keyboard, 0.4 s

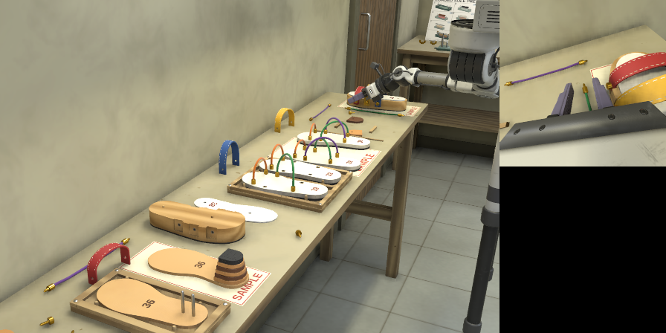R 414 612 2260, -73 52 45, 52 -1 86, 36. Base. Camera 659, 0 37 93, 100 0 0

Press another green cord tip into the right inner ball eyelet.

> f3 e1 x12
